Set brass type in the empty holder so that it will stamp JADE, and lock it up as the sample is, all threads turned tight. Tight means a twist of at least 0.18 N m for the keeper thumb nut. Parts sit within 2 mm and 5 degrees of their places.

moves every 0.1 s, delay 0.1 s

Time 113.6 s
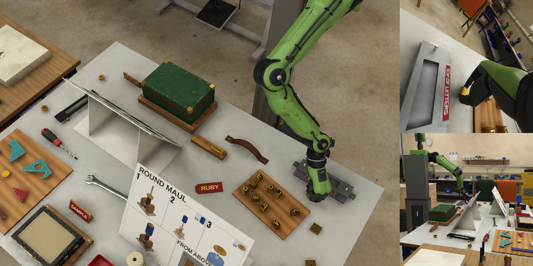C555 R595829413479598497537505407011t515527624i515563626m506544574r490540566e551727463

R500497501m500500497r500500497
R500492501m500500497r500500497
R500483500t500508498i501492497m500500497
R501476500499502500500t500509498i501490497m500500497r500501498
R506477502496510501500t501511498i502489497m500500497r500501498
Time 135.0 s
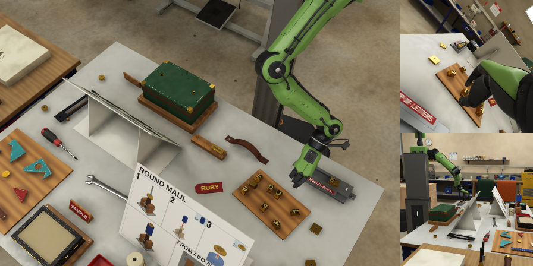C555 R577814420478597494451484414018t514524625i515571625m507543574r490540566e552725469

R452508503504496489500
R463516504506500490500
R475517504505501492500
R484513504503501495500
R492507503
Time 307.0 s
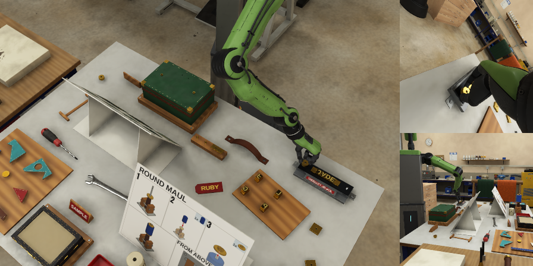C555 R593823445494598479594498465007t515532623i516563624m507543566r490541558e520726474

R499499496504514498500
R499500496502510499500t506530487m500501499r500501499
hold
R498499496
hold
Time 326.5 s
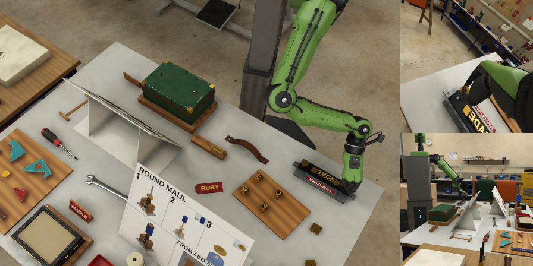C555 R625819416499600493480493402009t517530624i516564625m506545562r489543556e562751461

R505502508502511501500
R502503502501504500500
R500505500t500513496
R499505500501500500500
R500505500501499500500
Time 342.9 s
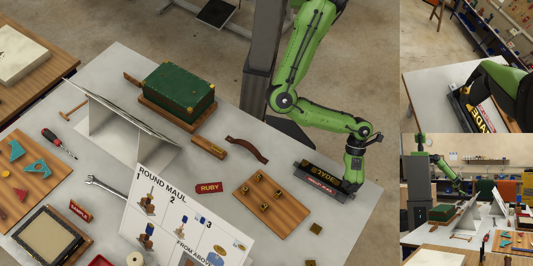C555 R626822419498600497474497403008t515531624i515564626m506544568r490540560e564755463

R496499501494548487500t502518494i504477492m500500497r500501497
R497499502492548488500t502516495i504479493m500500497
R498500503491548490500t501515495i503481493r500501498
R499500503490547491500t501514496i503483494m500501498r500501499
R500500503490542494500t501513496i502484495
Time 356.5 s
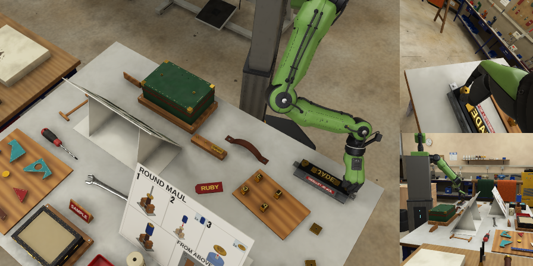C555 R627823419495600497488497401008t515531624i516564625m507544564r490542557e563753463

R496499501494547488500t502521493i503478492r500501499
R496499502492546489500t502524491i504475490
R497499503491546490500t502525491i504475490
R499500503490546492500t502525491i501476490
R500500502490541494500t505529488i497473487
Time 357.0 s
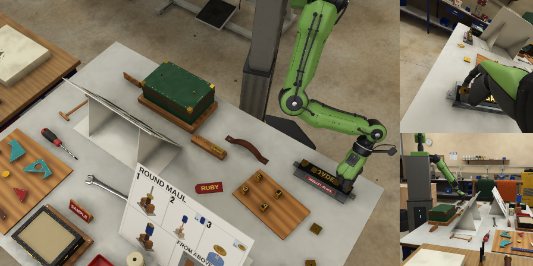C555 R626823419509598483416499445008t514531624i523562625m507545563r490543556e575761467

R499500503491534496500t508530488i501472487
R499499504494520498500t506528489i504475489
Rt506526490i502477490
Rt503523492i504480493
R499499501t502521493i503483494
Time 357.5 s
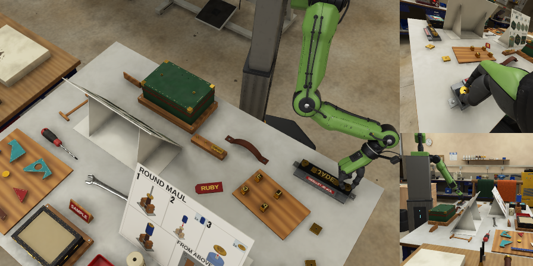C555 R626823419503594467400500492009t517529624i515562625m507545563r490543556e586764468

R499499501500499500500t501516495i501487496
R499498500501495500500t500505499i500495499
R499498500503488501500t500499500i500501500
R498497499507473503500t500498500i500502500
R499497498510459505500t499498500i500503500
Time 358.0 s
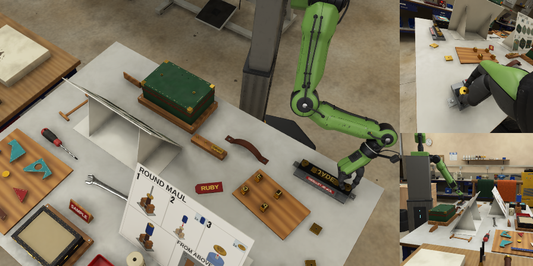C555 R626822419506595471402500480012t518527625i516564625m507545563r490543556e584764468

R500498497511452508500t499497500i500504500
R501500497510450510500t498495499i500506500m500499505r500498504
R502500498508451512500t498496499m500498507r500497506
R503500499506451513500t498498500i499503500m499498508r500497507
R503500500504451514500t499500500m499500506r500499506
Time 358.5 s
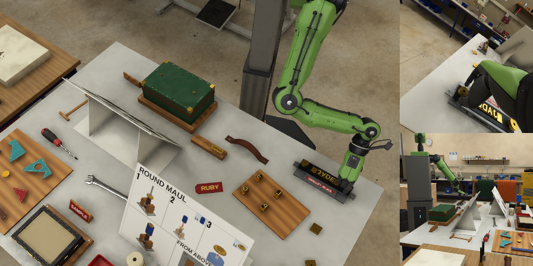C555 R626822419503600495453496412020t516522624i516571625m507543568r490540560e568757465

R503500501503451514500t500501500m499501504
R502500501500452513500t500501500m500500502r500501503
R502501502499452512500m500501502
R501501503497452511500
R501500503496451509500
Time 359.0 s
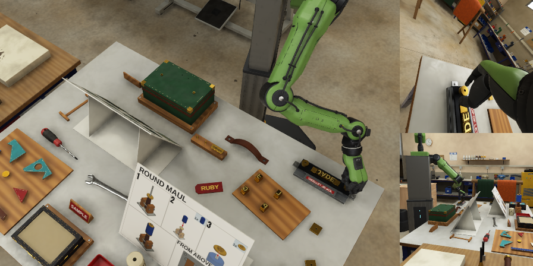C555 R626822419483598490541497409020t515522624i515571625m506543573r490540566e557748460

R500500503495451508500
R499501503494451507500t500504500i500496500
R498502503493451505500t500505500
R498502503493453503500t500505500i500495500
R497502502494460500500t500504500i500495500
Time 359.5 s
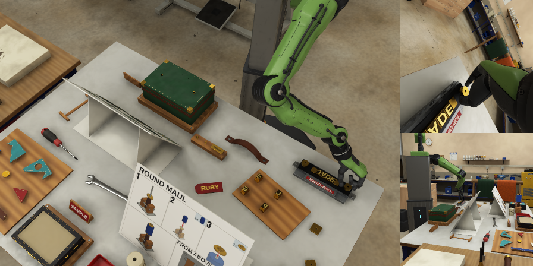C555 R626822419494592462599500485014t515527624i515568625m506544574r490540566e550730451

R497502501495470498500t500504500i500495500
R499501500499491499500t499500500i500499500
R501500500503513501500t501513496i502487496m500500499r500500499
R503499499506530501500t502526490i504474489m500500497r500500497
R503499498507540499500t504533486i506468485
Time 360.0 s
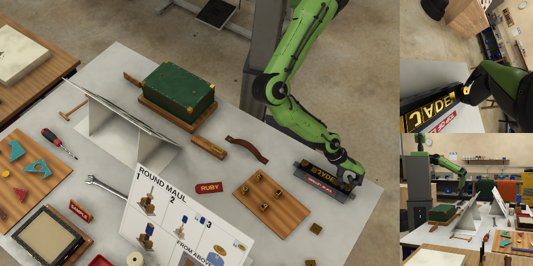C555 R626823419496593462599500489008t515531624i515564625m506544573r490540565e550730451

R502498498507544497500t504532486i506468485m500500497r500500497
R501498498506545496500t504534485i506467484m500500497r500500497
R501498497506544494500t504532485m500500497
R500498497505544493500t504531486i505468485m500500497r500500497
R499498498504544492500t504529488i504470487m500500497r500500497
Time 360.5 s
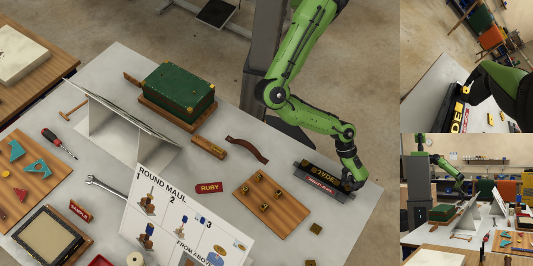C555 R626823419483597482566498425007t515532624i517564625m506544569r490541561e552740457

R498499498503544491500t504527489i503472488m500500497
R497499498502544490500t503525490i504473489m500500497r500501497
R497498499501544489500t503523491i504476490m500500497
R497499499499544489500t504522492i500476491
R497499500498544489500t506524491i499474489m500501498r500501499
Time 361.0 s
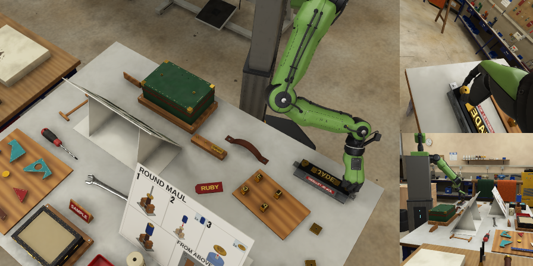C555 R626823419496600497482497402007t513532624i520564625m506544564r490542557e563754463

R496499501496544489500t507527489i501472488r500502499
R495499502494544489500t506525490i505474490
R496499503493544490500t505523492i504477492
R498499503491543491500t505521492i500480492
R500499501491538493500t506528489i493474488
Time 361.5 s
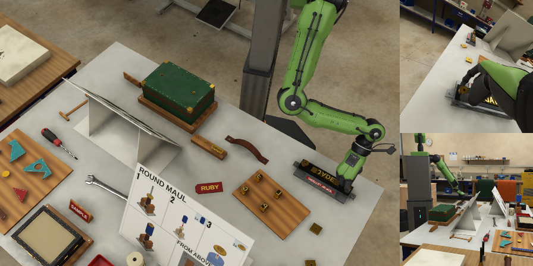C555 R626823419509599485420498439008t513531624i524563626m506545563r490543555e573760466

R498500502492532496500t510528488
R498500503495519498500t510526490i501477490
R498500503498507499500t511523492i500480492
Rt511520494i501483494
Rt508519494i502486495
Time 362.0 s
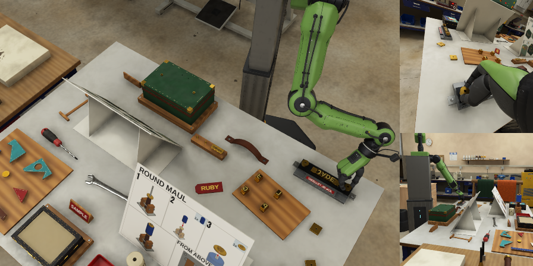C555 R626823419507596473404500474010t516529624i515562625m506545563r490543555e581763468

R499499501500499501500t504514496i501490497
R499498501502493501500t501505499i500497499
R499497500504485502500t499500500i500501500
R499497499506472504500t499498500i500502500
R500498498508462506500t499498499i500503500
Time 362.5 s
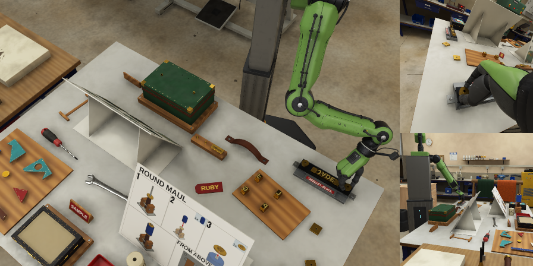C555 R626822419508597478409499459012t516527625i515564625m506545563r490543555e579762468

R501500498508458509500t499497499i500504500
R502500498508457511500t499495499i500505500m500499505r500498504
R502500499506457511500i500504500m500499506r500497506
R503500500504457511500t500498500m500500506r500498507
R502500500503457512500m500500506r500499506
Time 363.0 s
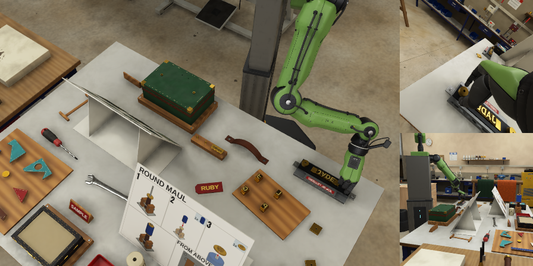C555 R626822419500600496464496407020t515522624i515570625m506544567r490541560e567756464

R502500501501458512500i500501500m500500502r500500504
R502500502500458511500m500500502r500500503
R502501502499458510500m500500502
R502501502497458509500m500499503
R501500503496458508500m500500502
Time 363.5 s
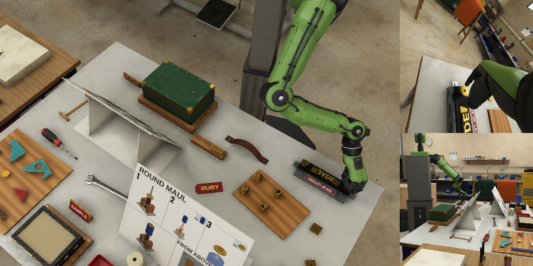C555 R626822419483598489541497409021t515522624i515571625m506544572r490541566e557747460

R500500503496464506500m500500502
R499501502497473504500
R499501501498485502500
R500500501
hold
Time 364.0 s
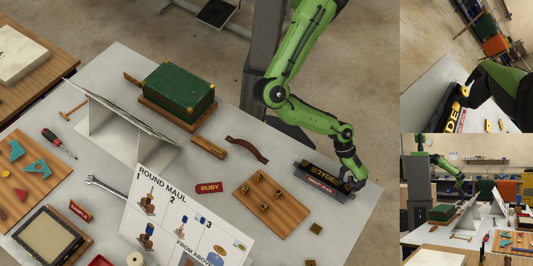C555 R626822419483595476580499440021t515522624i515571625m506543574r490541566e552738455

hold
hold
R500500500500500500500
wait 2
R500501500t500502500i500498500
R500502500t501511498i501490498m500500498r500500498
R501502500t500504500i500496500m499500500r500499500
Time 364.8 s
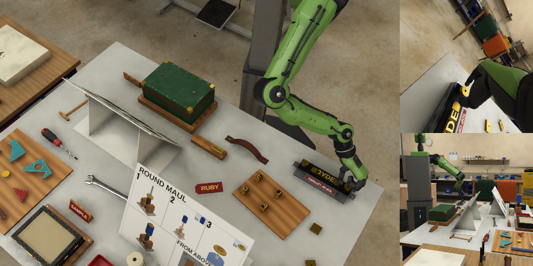C555 R626822419483596476580499440019t515523624i515570625m506543574r490541566e552738455

Rt500502501i500497501
Rt500498501i500501501m500500501r500500501
Rt501512497i502487496m500500498r500501499
Rt502526491i503474490m501500497r500500497
Rt502529489i504472488m500500497r500500497
Rm500500497r500500497
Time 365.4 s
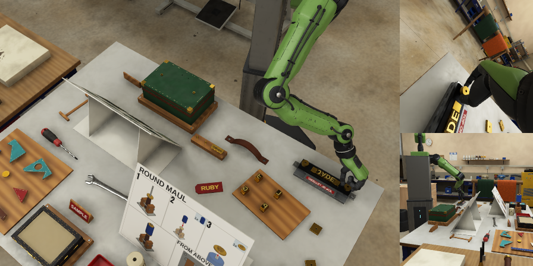C555 R627823419483596476580499440009t516529623i515564624m506543572r490541564e552739456

R499499500500501500500t502530488i505471488m500500497r500500497
R499499499501506499500t502528489i504473489m500500497r500500497
R500499499502511498500t502529488i504471487m500500497r500500497
R500500499502517498500t502531487i503470486m500500497r500501497
R499500498502521497500t503533486i504469485m500500497
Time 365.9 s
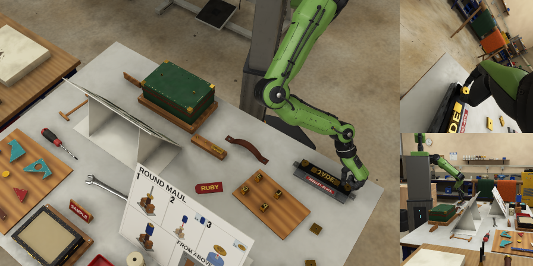C555 R627823419483596478575498433008t516531624i518563625m506543568r490540560e552740456

R498499498502522496500m500500497r500501498
R497500498502523496500
R496500497502523496500
R495499497502523496500t506533486i505470486m500501499r500501499
R495499497501524496500
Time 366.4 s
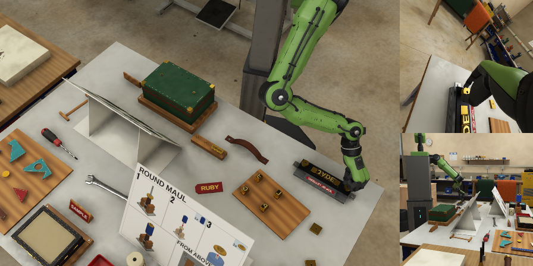C555 R628823419484598490544497410007t513531624i516562624m506543564r490542557e556747460

R494500497501524496500
R493500498501524495500t509533485m500501499r500501499
R493500499500524495500
R493500499500524495500
R493500500499523495500
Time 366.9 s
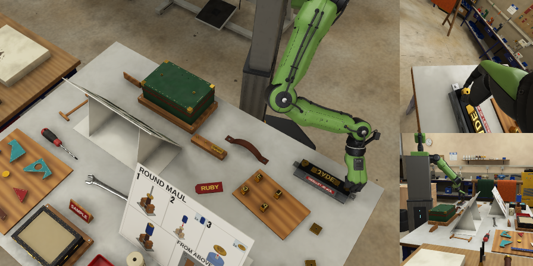C555 R628823418493600497499497400007t512531624i517561625m506545562r490543555e562753463

R493500501499523495500
R493500501499524495500
R492500501498524495500t510533485
R492500502498523495500
R493500503498520496500
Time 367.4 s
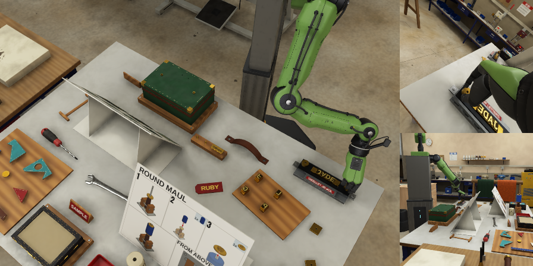C555 R628823418502600496463497407007t513531623i517561625m506545562r490543555e566756464

R493500503498516497500
R494500503499510499500
hold
hold
hold
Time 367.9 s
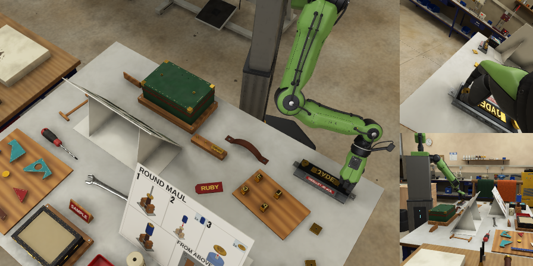C555 R627823418506600493444497417007t515531624i517561625m506545562r490543555e569758465

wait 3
R493500504499505500500
R492500505499510499500
R493500505498514498500
R493500506498516497500
R493500506498515498500
